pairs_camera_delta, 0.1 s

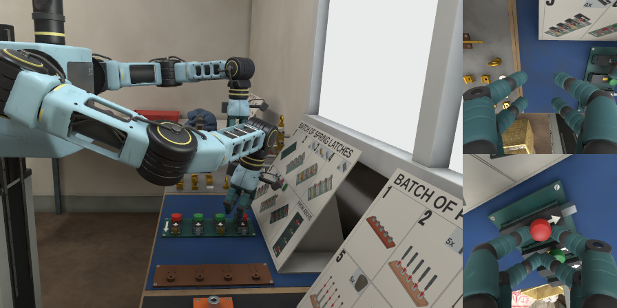R 11 152 953, -27 91 30, -33 21 -92, 17, tips 18 -15 130, 19 18 131, -19 6 127, -19 -3 127. L 16 -34 1117, -4 97 23, 10 23 -97, 30, tips 19 23 131, 19 -23 131, -19 -23 131, -19 23 131. Base. Camera 419, 4 -97 -24

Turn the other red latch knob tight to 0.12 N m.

R: position x=+7 y=-1 z=+6 rotation rx=-1.1 ry=+35.0 rz=+8.5 grip=-15 thumb thumb_x=+0 thumb_y=+27 thumb_z=-15 index index_x=+0 index_y=-41 index_z=-26 middle middle_x=+0 middle_y=-29 middle_z=-21 ring ring_x=+0 ring_y=+28 ring_z=-21 | L: position x=+0 y=+0 z=+0 rotation rx=+0.1 ry=+0.0 rz=+0.0 grip=+1 thumb thumb_x=+0 thumb_y=+1 thumb_z=+0 index index_x=+0 index_y=+0 index_z=+0 middle middle_x=+0 middle_y=+0 middle_z=+0 | base forward=+0 left=+0 turn_left=+0.0
